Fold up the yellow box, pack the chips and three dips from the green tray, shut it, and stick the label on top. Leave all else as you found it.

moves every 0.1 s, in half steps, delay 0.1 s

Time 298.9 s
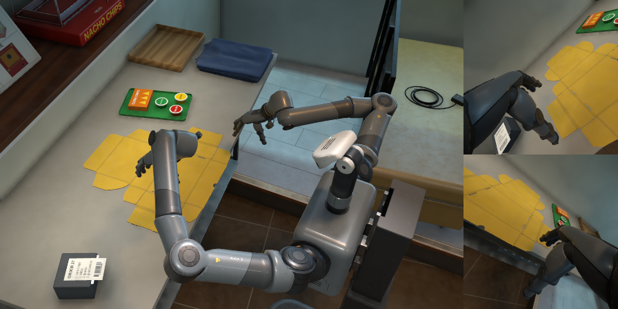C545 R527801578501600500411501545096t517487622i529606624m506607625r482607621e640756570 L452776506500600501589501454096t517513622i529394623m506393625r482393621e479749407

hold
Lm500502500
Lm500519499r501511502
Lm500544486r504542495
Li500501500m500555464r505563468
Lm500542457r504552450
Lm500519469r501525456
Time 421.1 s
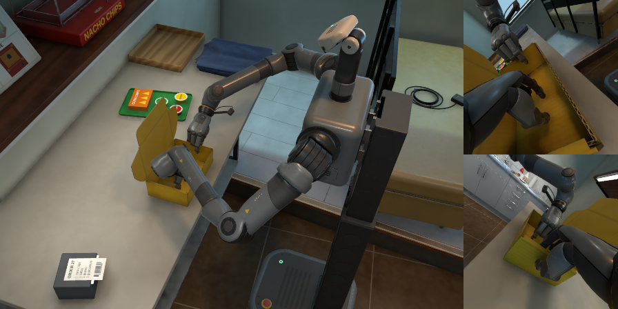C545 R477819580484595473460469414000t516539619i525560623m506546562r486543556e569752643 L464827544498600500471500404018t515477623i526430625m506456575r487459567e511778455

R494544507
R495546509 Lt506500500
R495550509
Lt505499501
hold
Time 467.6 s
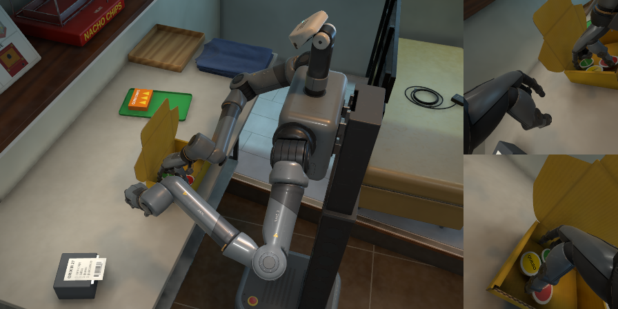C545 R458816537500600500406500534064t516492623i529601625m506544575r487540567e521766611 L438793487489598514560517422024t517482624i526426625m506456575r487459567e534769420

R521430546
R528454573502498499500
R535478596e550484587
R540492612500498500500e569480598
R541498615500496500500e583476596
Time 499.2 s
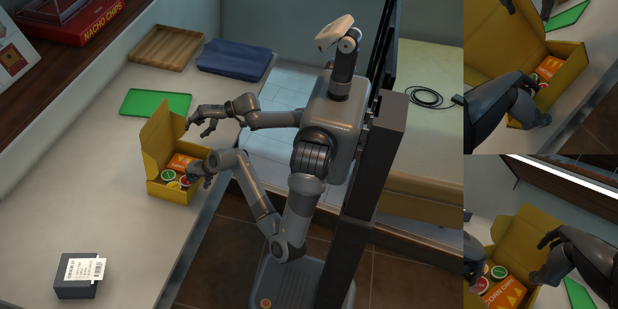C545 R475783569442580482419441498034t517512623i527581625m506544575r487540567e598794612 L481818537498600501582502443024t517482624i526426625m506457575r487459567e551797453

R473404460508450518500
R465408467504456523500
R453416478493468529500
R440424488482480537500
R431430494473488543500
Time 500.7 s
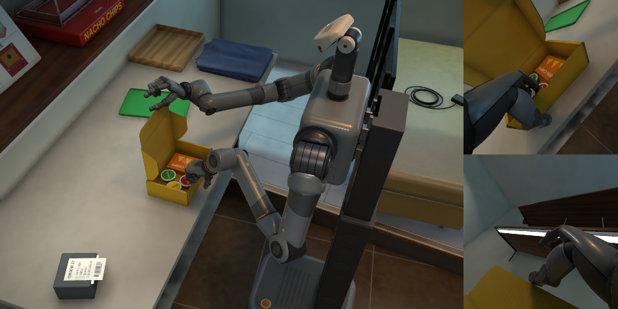C545 R440747562420522444482402487034t516513623i527582625m506544575r487540567e562777622 L481818537498600501582502443024t517482624i526426625m506457575r487459567e551797453

R513524494t501494500
R512524492t501491500
R512526492t501488501
R512528492t501485501 Lm500500504
R509530491t502483500
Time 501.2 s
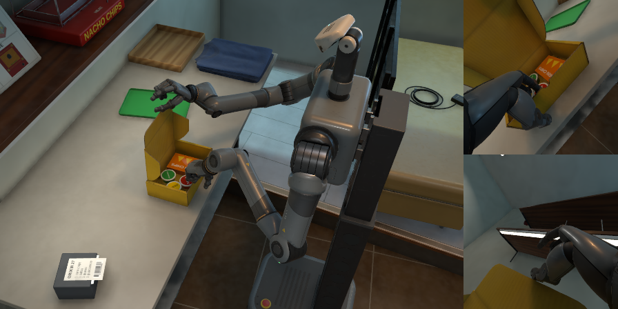C545 R445748560420522444483402487026t516520623i527582625m506544575r487540567e567780622 L481818537498600501582502443024t517482624i526426625m506456575r487459567e551797453

R509532491t502480500
R507536492t502478499
R505538491t502476499
R499538494t501474498 Lm500500503
Rt501473498
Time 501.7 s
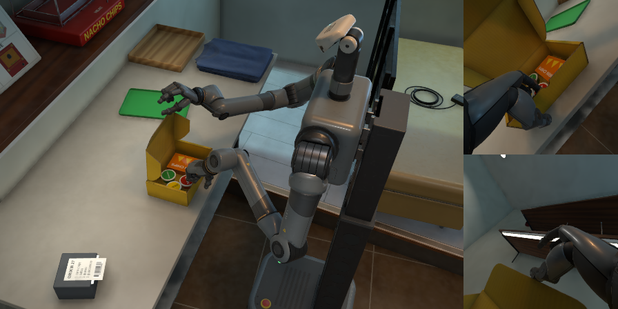C545 R451750559420522444483402486027t518519624i527582625m506544575r487540567e571783621 L481818537498600501582502443024t517482624i526426625m506457575r487459567e551797453

Rt499480497 Lm500499503
R493510503t498489497
Rt497495498
Rt496499499
Rt496501499
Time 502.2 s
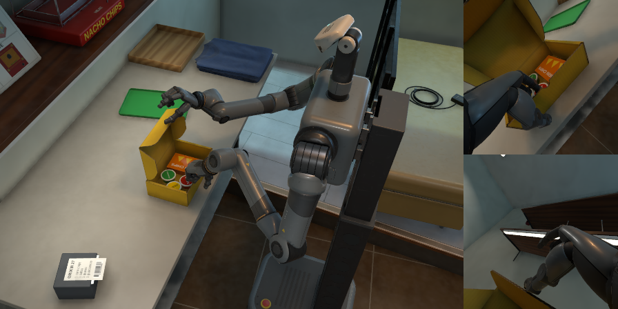C545 R451753558421522444482403487048t520498622i527582625m506544575r487540567e572784620 L481818537498600501582502443024t517482624i526426625m506457574r487459567e551797453

Rt496503499
Rt497504499
R495508502t498505499
R504520500t498503499 Lm500499505
R515536495t499502500
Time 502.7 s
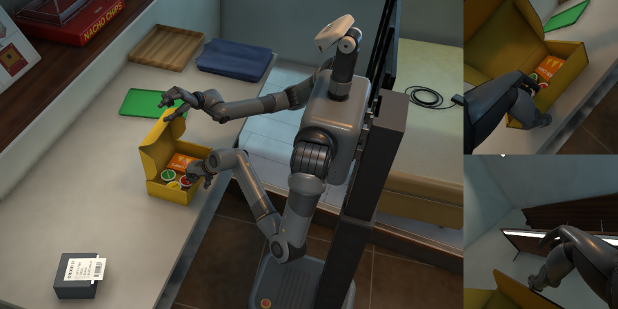C545 R451754558420522444482402487039t516507622i527582625m506544575r487540567e572784620 L481818537498600501582502443024t517482624i526426625m506457574r487459567e551797453

R518548492
R515552493501500497500t500499500
R501552493506504489500t500497500
R488550492514510478500t501497500
R477546493520518467500t501497501
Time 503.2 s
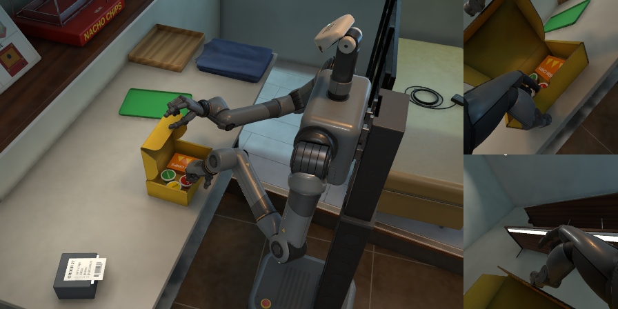C545 R455764556420526445479403486034t516513622i527582625m506544575r487540567e578788618 L481818537498600501582502443024t517482624i526426625m506457574r487459567e551797453

R470544496523526459500t501498501
R463538501520534458500
R459532506516540458500e479532385
R467524509509542456500t500495501e469514407
R479512512501544458500t500494501e464500440 Lm500499505
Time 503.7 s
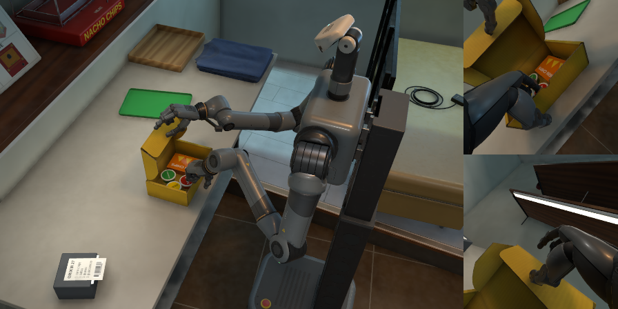C545 R448774556425561472443420480031t517515622i527582625m506544575r487540567e577796597 L481818537498600501582502443024t517482624i526426625m506457574r487459567e551797453

R486504513496546458500e456488470
R488502512494544459500t499495500e441474496
R488502512494544459500e430462514
R488504512494542459500t498497500e420452521
R489504514494540457500e415442521
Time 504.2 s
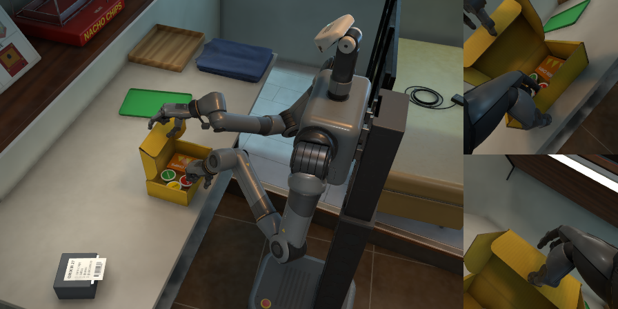C545 R446776560448585496415449511036t518510623i527582625m506544575r487540567e563791591 L481818537498600501582502443024t517482624i526426625m506457574r487459567e551797453

R491504513492540453500e416434518
R492504512492540453500t498501500e418426513
R492504512491536456500e429426508
R495504509496524471500t499503500e456448505
Rt500503501
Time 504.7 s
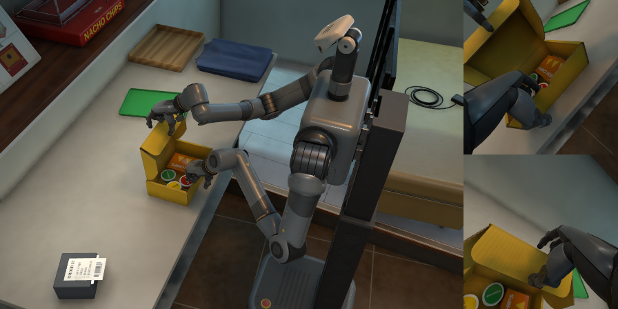C545 R446777562486599501412487546039t516508623i527582625m506544575r487540567e542774595 L481818537498600501582502443024t517482624i526426625m506457574r487459567e551797453

Rt500504501 Lm500499506
hold
R495504502t500502500i500497500
R493500503t500506500i499492501
R491496504499500503500t501509500i499488501e497492512
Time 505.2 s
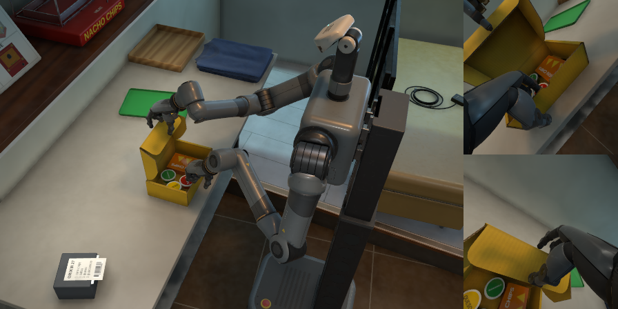C545 R446777563491600501414492550037t516510624i527582625m506544575r487540567e539771595 L481818537498600501582502443024t517482624i526426625m506457575r487459567e551797453

R488496503500500504500t500510500i499488500e496488520 Lm500498505
R488496503501500506500t500509500i499493500e495488518
R490494502t500509499i500500499e496488515
R490494502500500504500t500510500e496488515
Rt502510498i499485496m500500498r500500499e498490514 Lm500499504
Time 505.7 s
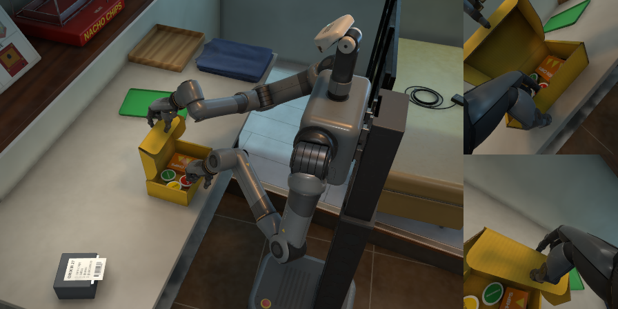C545 R444775563488599501414489550022t516518624i526570625m506544575r487540567e538768598 L481818537498600501582502443024t517482624i526426625m506457575r487459567e551797453

R494500501501500502500t503524493i498470490m500500497r500500497
Rt504535486i496460481m500500497e497490512
Rt503526490i498475487m500500497r500500497
Rt502514495i499484493m500500497r500500497e498490514
R497508499t501504500i499491497m500500497r500500497
